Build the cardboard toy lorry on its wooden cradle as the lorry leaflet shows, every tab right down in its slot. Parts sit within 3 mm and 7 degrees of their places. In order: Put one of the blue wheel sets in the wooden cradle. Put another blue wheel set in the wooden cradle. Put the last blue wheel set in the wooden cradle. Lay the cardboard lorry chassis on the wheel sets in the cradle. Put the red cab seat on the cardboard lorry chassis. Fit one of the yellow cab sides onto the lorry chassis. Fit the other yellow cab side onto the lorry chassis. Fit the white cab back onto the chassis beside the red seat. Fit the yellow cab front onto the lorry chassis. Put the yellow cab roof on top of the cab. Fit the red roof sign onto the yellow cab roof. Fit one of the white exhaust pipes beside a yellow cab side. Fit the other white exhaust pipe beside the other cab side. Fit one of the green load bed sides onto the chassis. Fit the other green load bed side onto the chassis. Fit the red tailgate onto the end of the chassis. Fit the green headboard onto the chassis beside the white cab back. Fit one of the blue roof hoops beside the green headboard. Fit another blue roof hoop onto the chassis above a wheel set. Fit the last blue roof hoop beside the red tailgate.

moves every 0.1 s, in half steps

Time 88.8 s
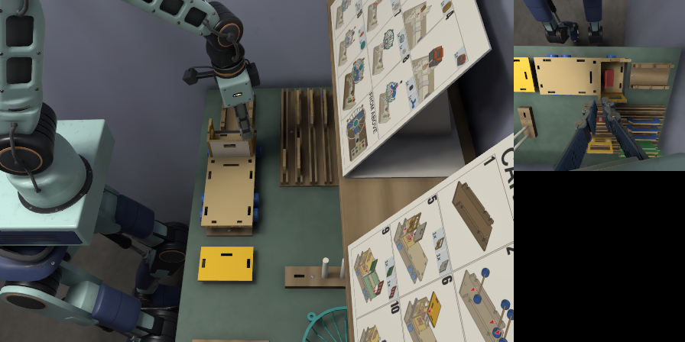C555 R485722431509600499471504596013e422593401

R580504500491438484505
R582508499490438481500
R581512498490440483500
R582516499486438482500
R581520498484438482500
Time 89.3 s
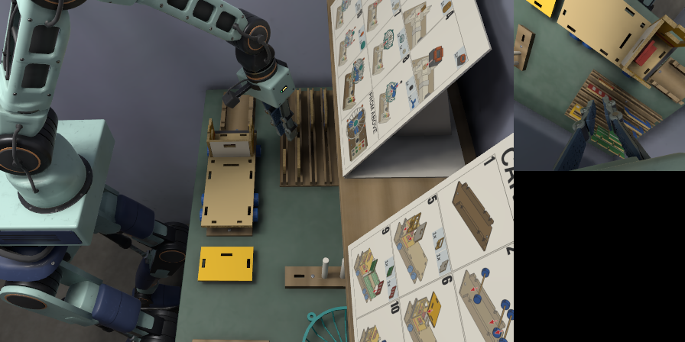C555 R507725431525597499425520563018e433598400

R580520500482440481500
R581518498482442481500
R582518501481446485500
R576518499482454488500
R558522499488468491500
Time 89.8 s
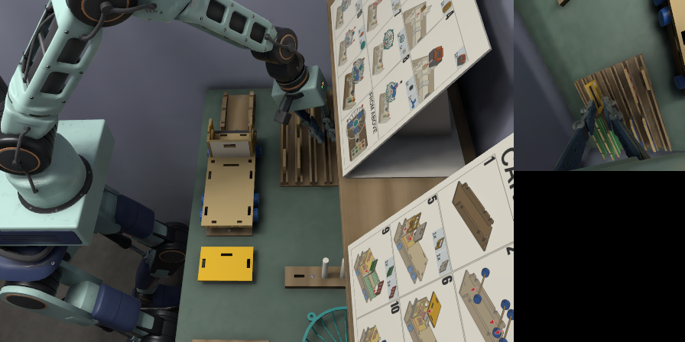C555 R529730430538593499408538513018e445607400

R533524497493484494500
R517520498497492495500
R508510500
R504504501
hold
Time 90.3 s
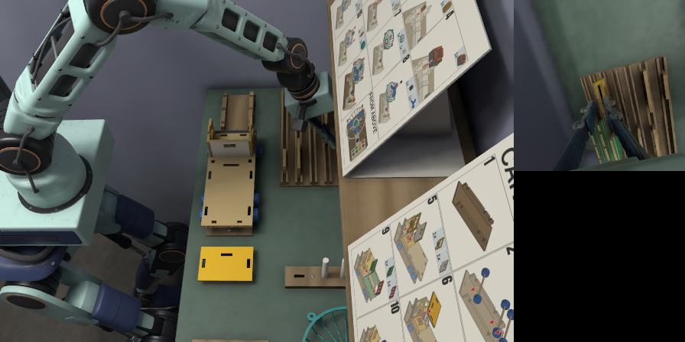C555 R534735430541591499409541504018e449610401

hold
hold
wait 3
R504510499
R508520500
R510526500
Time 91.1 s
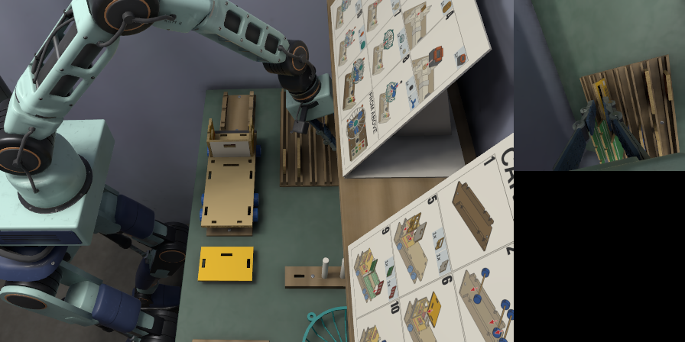C555 R535737430541591499409541504018e450612402

R510524500
R510518500
R508516500
R504508499498500500500
hold
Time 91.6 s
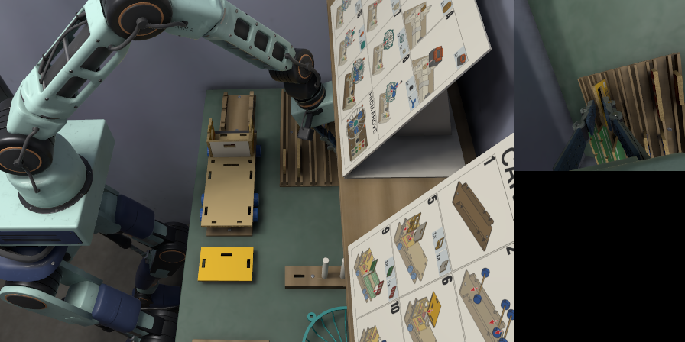C555 R537742430541591499409541504018e453615403

hold
R500500500500500500489
hold
hold
hold
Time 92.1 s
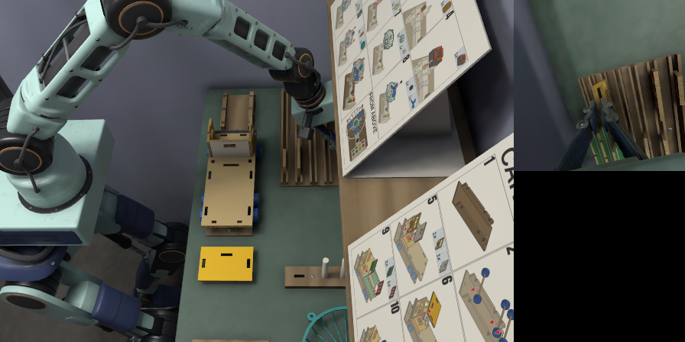C555 R537741430541591498409541504007e453615404

R498500500500500500497
hold
R500500500
hold
hold
R496496501
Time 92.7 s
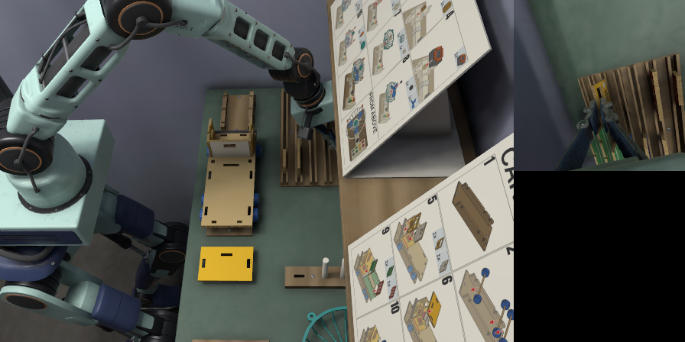C555 R537741430541591498409541504006e453615403

R490492500
R488490499
R492492500
R496494501
R496494501
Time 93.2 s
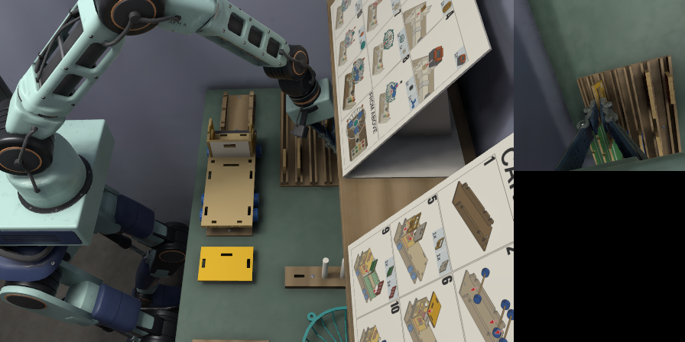C555 R535740430541591498409541504006e451613404

R494496501
R492498500
R485500501
R482498500
R484488500
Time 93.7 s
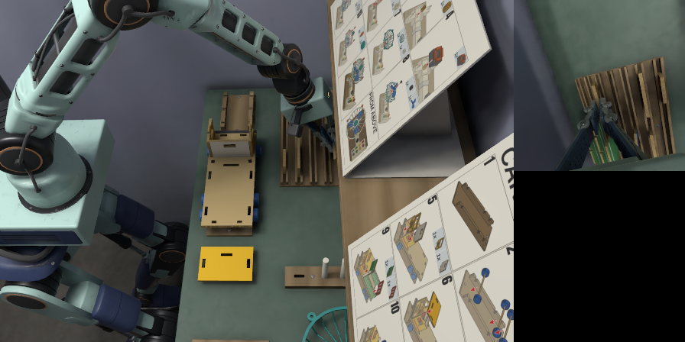C555 R531739430541591499409541504004e449611404

R485472501502502500500
R472458506505514503500
R457452510511526507500
R439448517517540508500
R423446521522554511500
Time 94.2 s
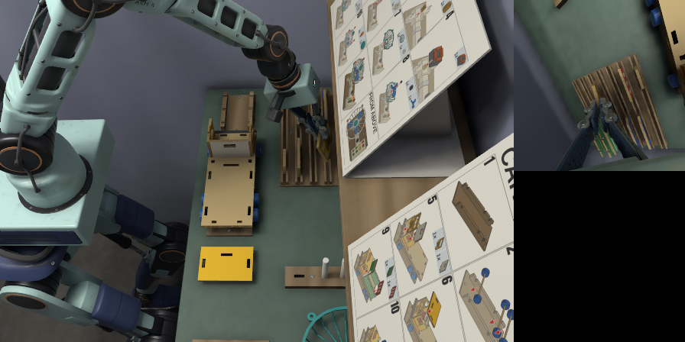C555 R522728432538593499410537524004e439603402

R418444526522560513500
R418444526522562513500
R418446526520564513500
R421450523518564512500
R420460525517564514500
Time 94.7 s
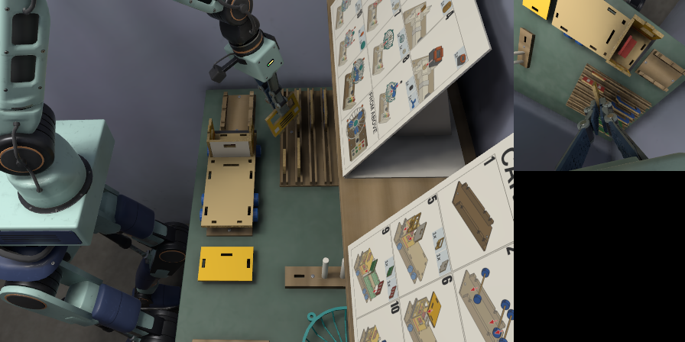C555 R500713439528596498437519575004e421593403

R418468526517564514500
R416484526515564514500
R414496525513564513500
R423508521510556511500
R436516518508546510500
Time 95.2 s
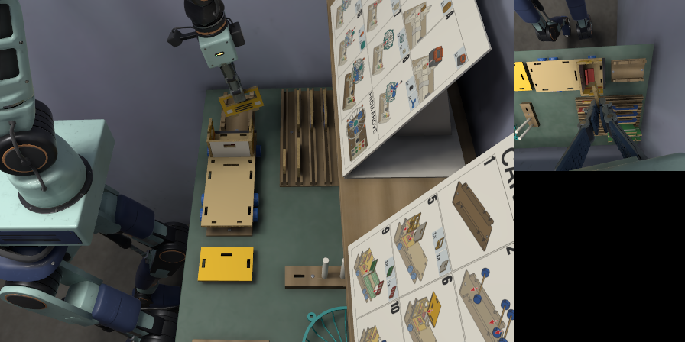C555 R478709446517599499488503599004e409589403

R457526510506530508500
R478530505503516505500
R491524502501508502500
R498514501
hold
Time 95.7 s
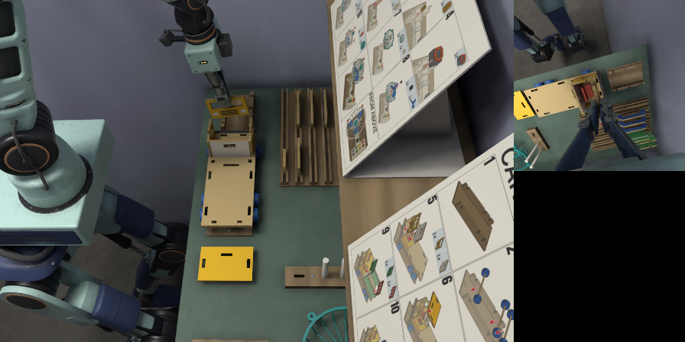C555 R472715447513599500504500600004e410590405

R500502500
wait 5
R500502500
R500506502502500500500
R500510502
R500512500
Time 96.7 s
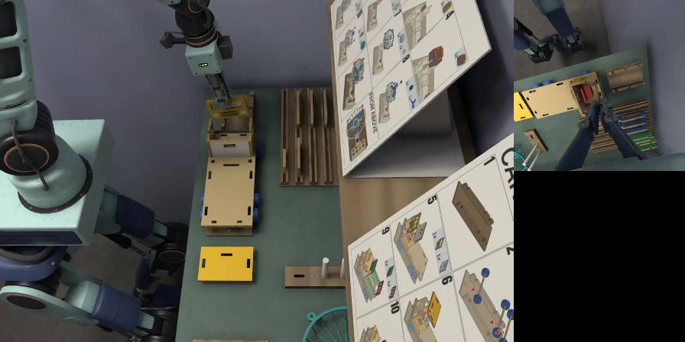C555 R471716448513599500504499600004e411590405

R498512500
R496510499
R496508501
R496510501
R500510500
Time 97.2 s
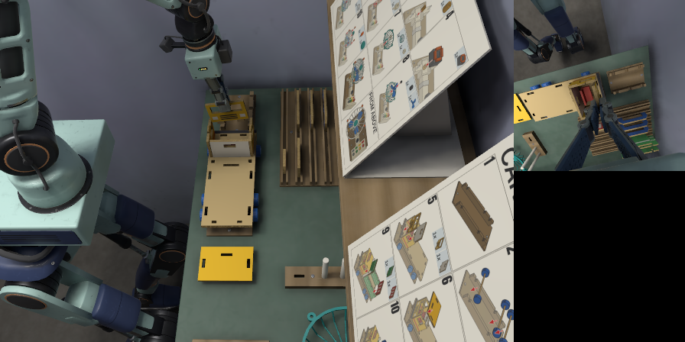C555 R471719448513599500503499600004e412590406

R502506499500500502500
R502504499501500504500
R502504500501500504500
R502504500499502504500
R502502500499500504500
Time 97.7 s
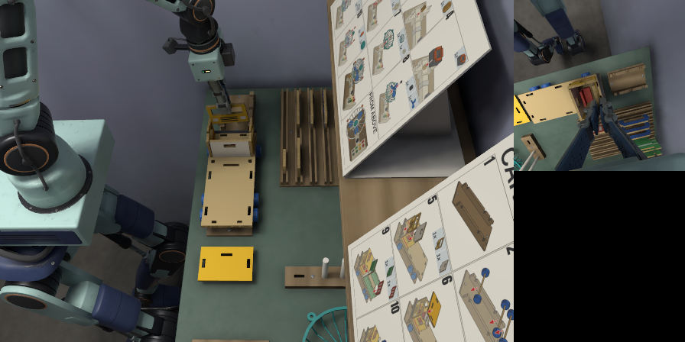C555 R471721447510600500504499600004e415591406

R504502501501500504500
R504502499501500504500
R502504499499500504500
R502504500499500504500
R502502500501500504500
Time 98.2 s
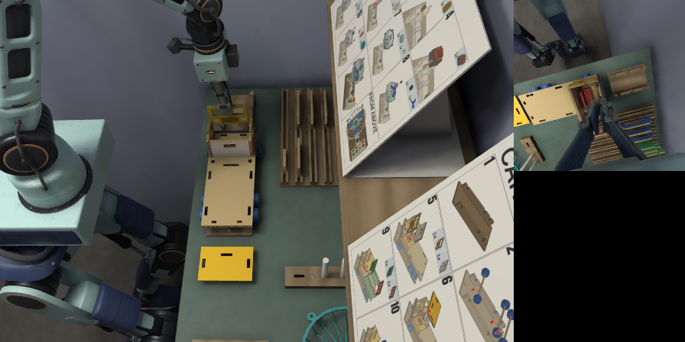C555 R472721448506600500504499600004e418592407

R504502501501500504500
R502502500
R502504500499500504500
R502504499
R504504499501500504500
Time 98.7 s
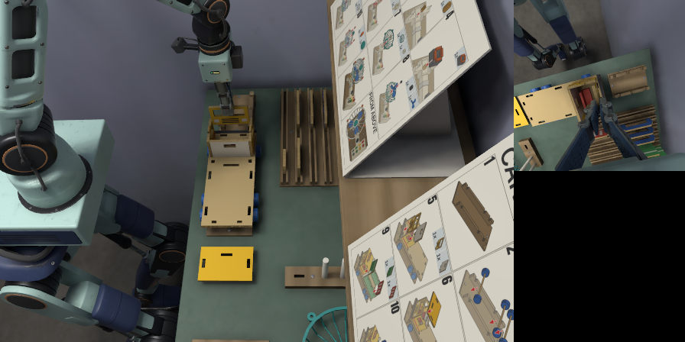C555 R473722448502600500504499600004e420593407

R502504500
R500506500500500502500
R500510500
R500512500
R500512500
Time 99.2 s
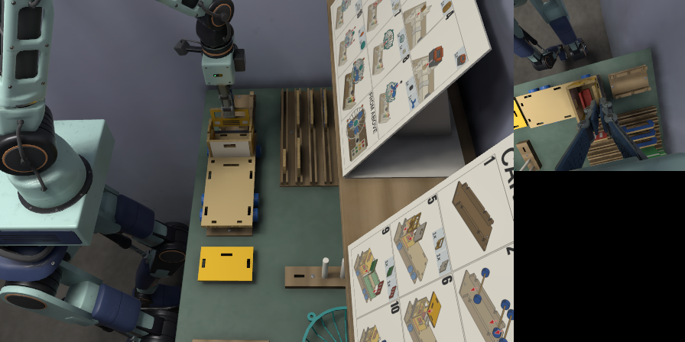C555 R473724448501600501504499600004e422594407

R500510500
R500510500
R500510500
R500510500
R500512500
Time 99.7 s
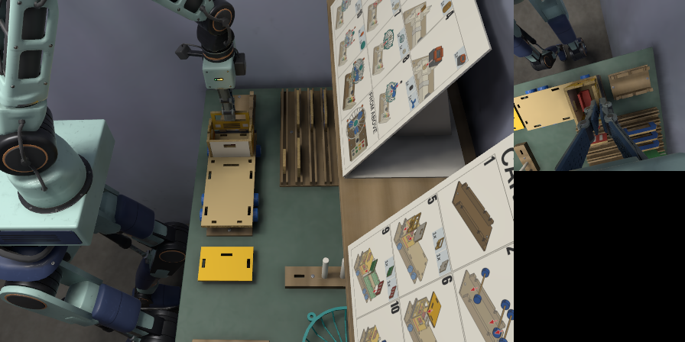C555 R473727448501600501504499600004e424595408

R500512500
R500512500
R500510500
R500510500
R500510500
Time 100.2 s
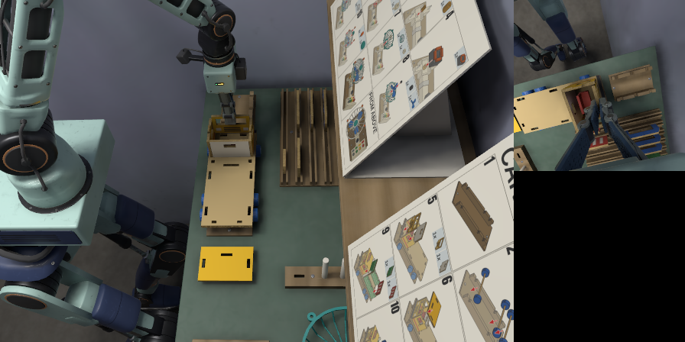C555 R473730447501600501504499600004e426596409

R500510500
R500510500
R500510502
R500508500
R500506500
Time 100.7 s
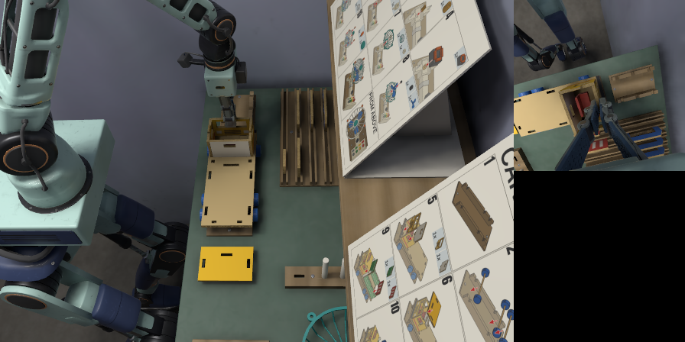C555 R473733448501600501504499600004e428597410

R500504500
hold
R500500500
hold
hold
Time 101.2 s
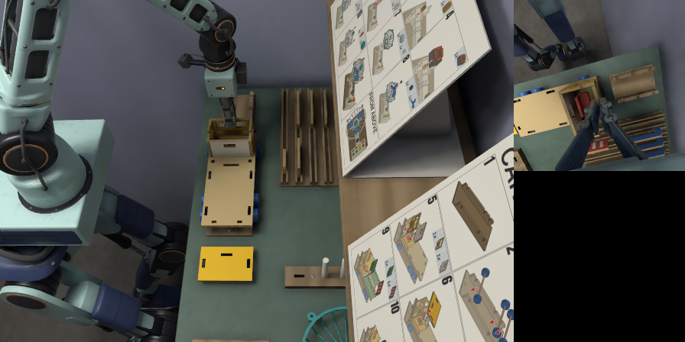C555 R473733448501600501504499600004e428597410

hold
hold
hold
R500500500500500500507
hold
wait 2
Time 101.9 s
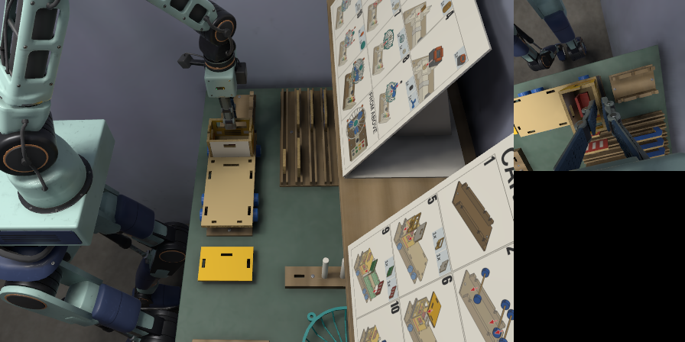C555 R473733448501600501504499600013e428597410

hold
hold
R500484500
R500468500
R499458496
R499458485502500500503
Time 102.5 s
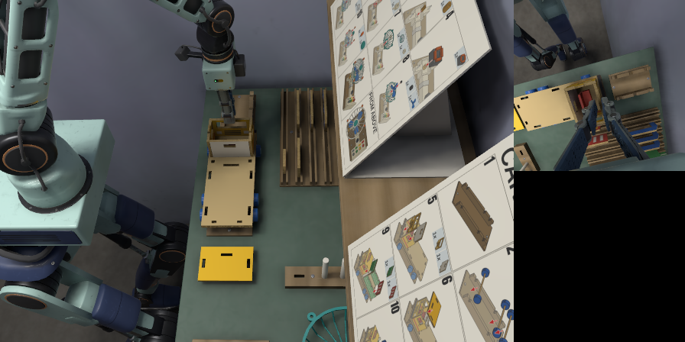C555 R473726447501600501504499600013e424595408

R499470461
R500486430500500502524
R497500405
R497506388500500500540
R497510382502500500529
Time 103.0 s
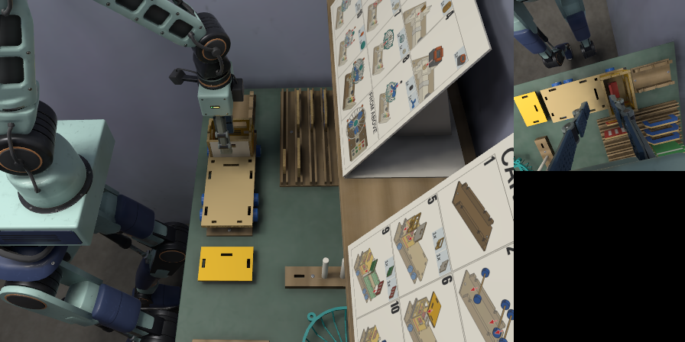C555 R472724424501600502504498600054e417591399

R497514380500500500538
R497520380
R497524382498500500525
R496526384
R495526382
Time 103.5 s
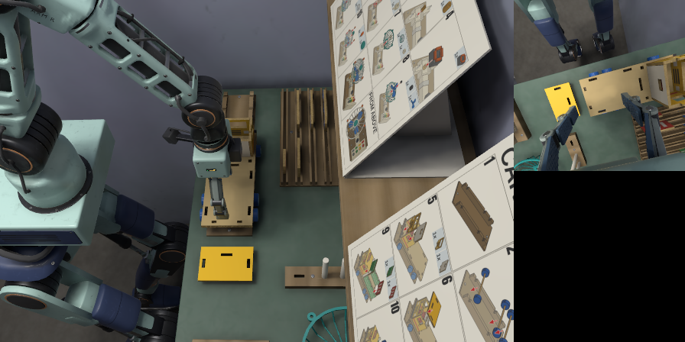C555 R471730392501600503504497600096e416591390

R496528384
R498532387
R499544407
R500554430496500499500
R499554461
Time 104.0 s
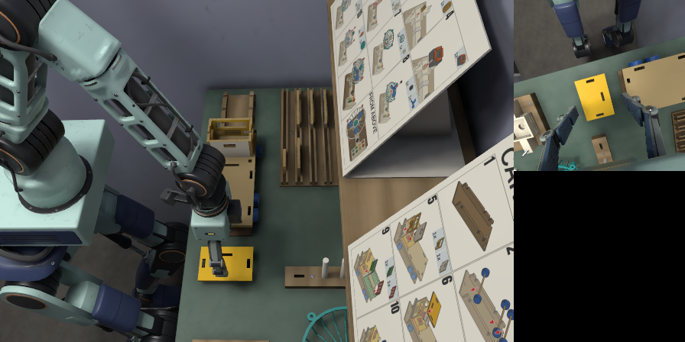C555 R470742367500600502504498600096e425596379

R499544485
R501530496
R500516500
R500506500498500500500
hold
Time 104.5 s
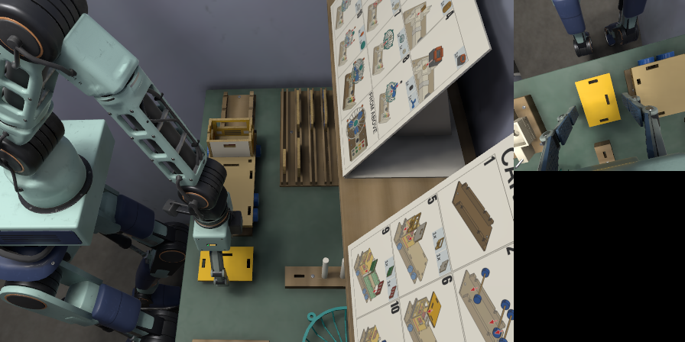C555 R470748366501600501504499600096e432599376

hold
hold
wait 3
R500516498
R500532498
R500536498
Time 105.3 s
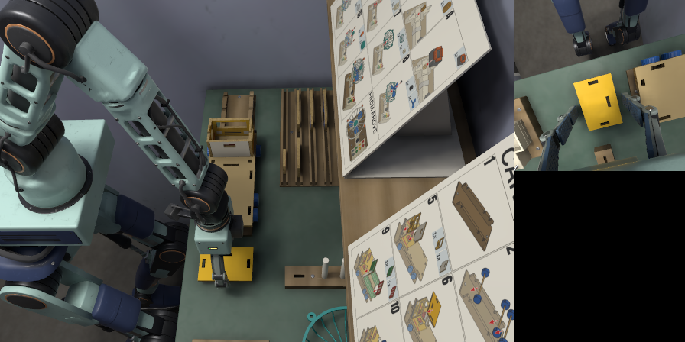C555 R470752365500600501504499600096e434601375

R500528500
R500514500498500500500
R500504500
hold
R500500500500502500474
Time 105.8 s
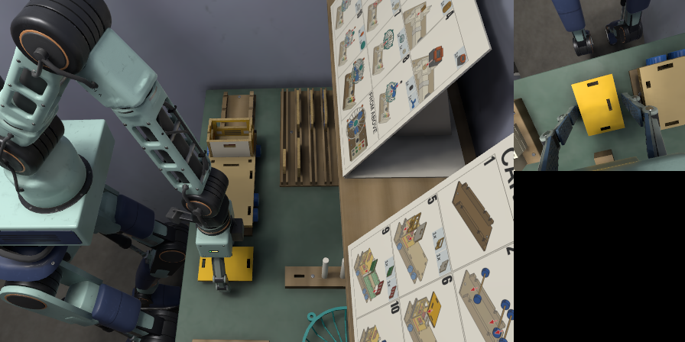C555 R470755365501600500504500600096e438604375

hold
hold
hold
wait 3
R500500500500500500490
hold
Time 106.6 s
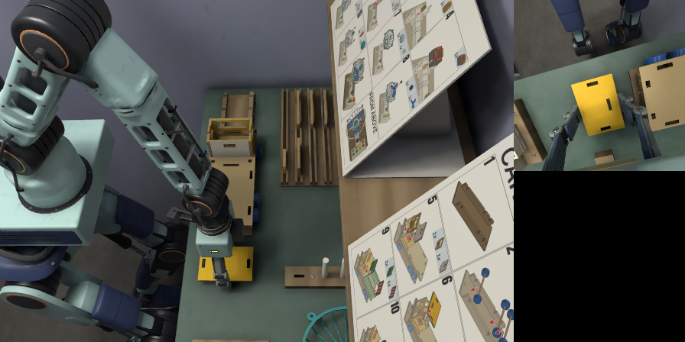C555 R470755365501600500504500600076e438604375

hold
hold
hold
R500484500
R500464502
R500444508502500500500
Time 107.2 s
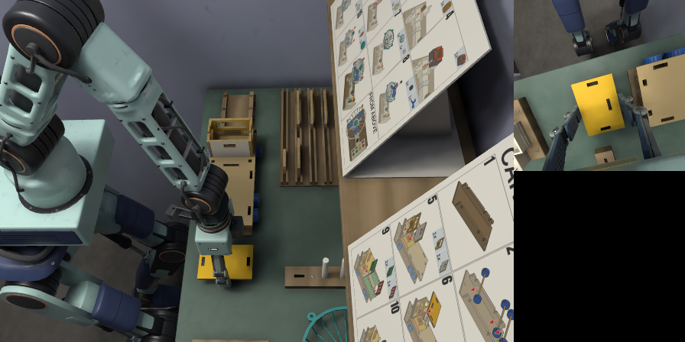C555 R470751365501600500504500600076e435601376

R500430518
R501432539502498500500
R502442562
R503454591501500502500
R503464610
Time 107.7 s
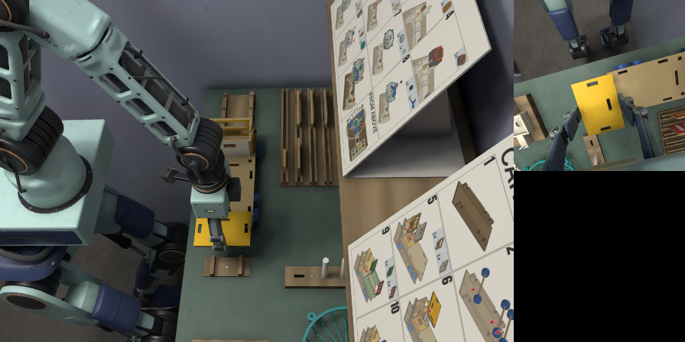C555 R471735379501600501504499600076e420593386

R503468620502500500500
R503468620
R505468620
R505472620
R505478620
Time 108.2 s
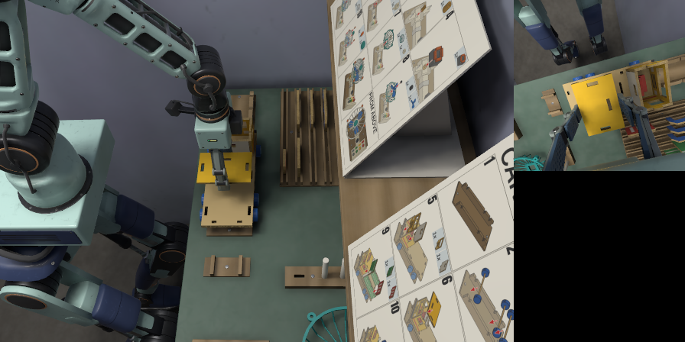C555 R472726412501600501504499600076e415590396

R505484620500500500500
R504492608
R503500593
R503514558
R501524529
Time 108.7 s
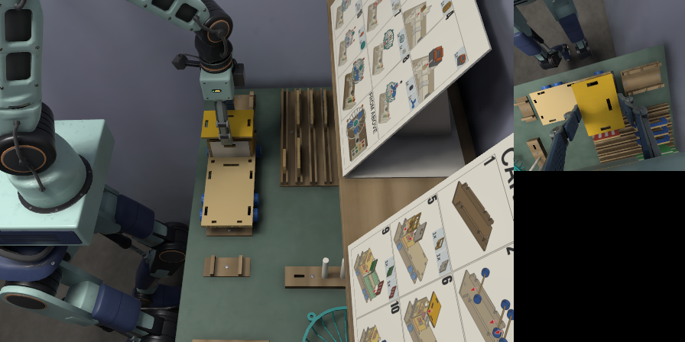C555 R473725438500600500504500600076e420593405

R502520511
R501512504
hold
R500502500498500500500
hold
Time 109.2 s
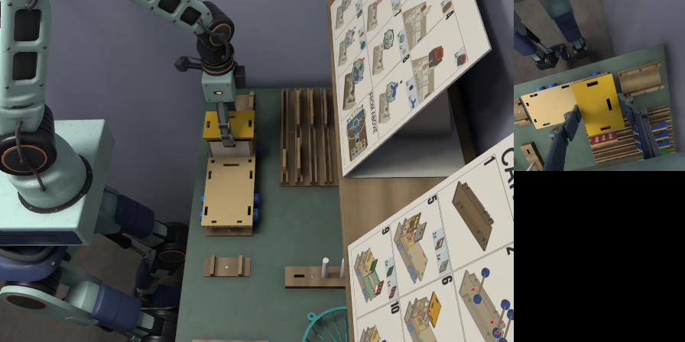C555 R473728439501600500504500600076e422594406

hold
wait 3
R500502500
R498506500
R498508500
R500508500
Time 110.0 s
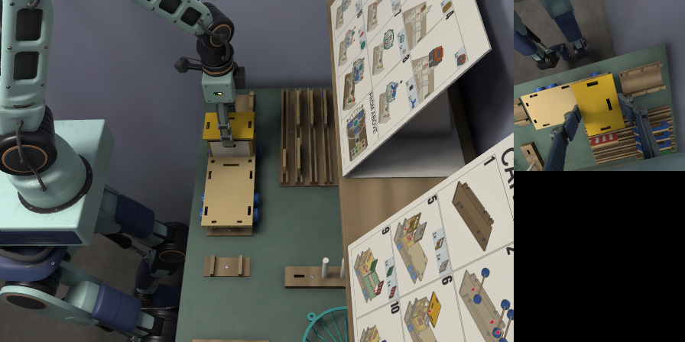C555 R473729439501600500504500600076e423594406

R502510500
R500510500
R500508500
R500506500
R500506500
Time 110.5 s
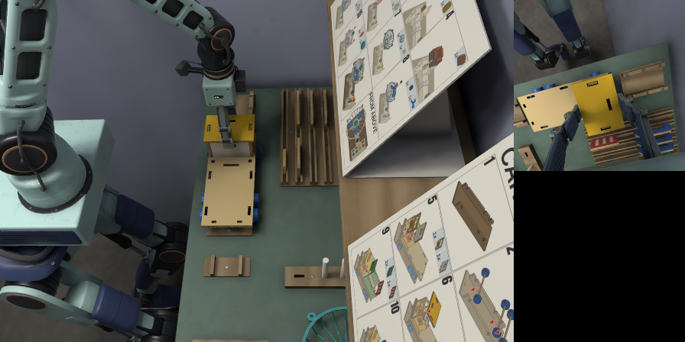C555 R473731439501600500504500600076e425595407

R500506500
hold
R500504500
R500500500
hold
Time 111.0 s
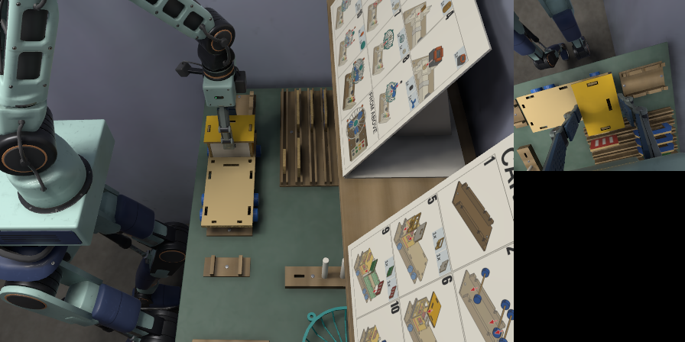C555 R473732439501600500504500600076e425595407

hold
hold
hold
hold
R500500500500500500510
hold
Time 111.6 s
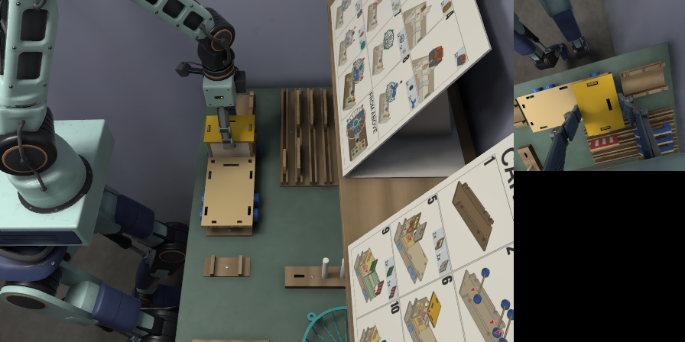C555 R473732439501600500504500600079e425595407

hold
hold
hold
hold
R500486500
R500472500
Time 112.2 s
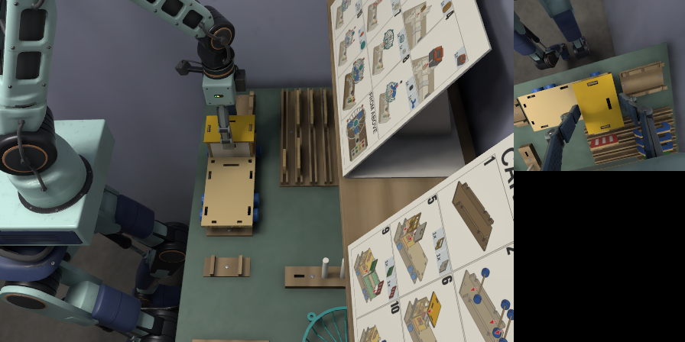C555 R473730439501600500504500600086e424595407

R500460500500502500500
R504456499500508500500
R518466492500520502500
R533482483500530502479
R549494476500544502500
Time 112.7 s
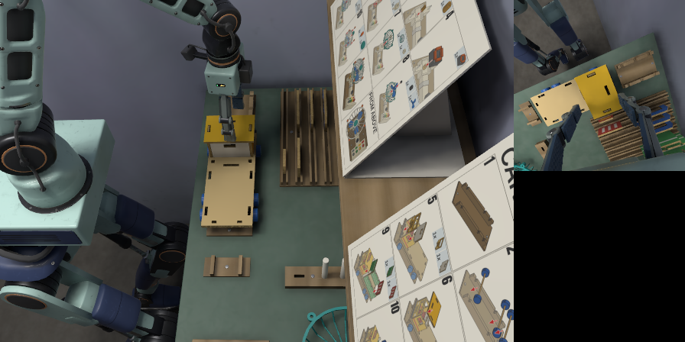C555 R478721437500600500522500598079e420593405

R556500472500556500462
R561504469500560500500
R560506471500562500466
R558514472500562500500
R554520478499562498481
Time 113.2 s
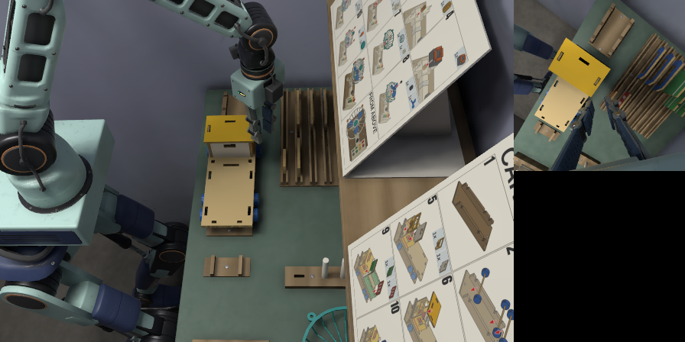C555 R494724429499600500572500570023e429597406

R548530487499564498500
R538536494499564498500
R530542505500564498500
R522544513500560498500
R514544518500554498500
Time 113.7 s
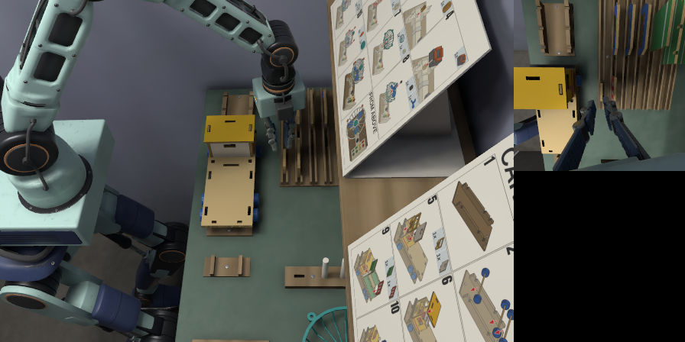C555 R502734430500600500598500518018e439604412

R509542516500546498500
R506538510500532498500
R503534505500516500500
R502524500500508500500
R500512500500504498500
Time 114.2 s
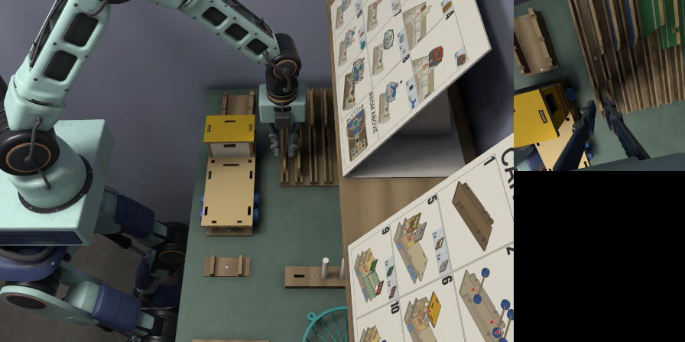C555 R504743432500600500600500497018e444610417

R498504500
R500502502
hold
hold
hold
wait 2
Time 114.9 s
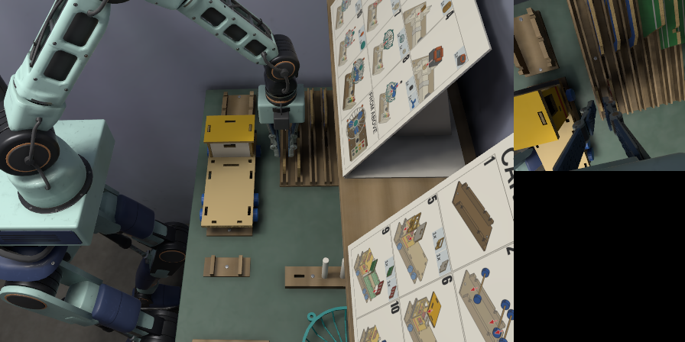C555 R504743432501600501600499496018e444610418

R500516498500500502500
R499532498
R500536498
R499530498
R500516500
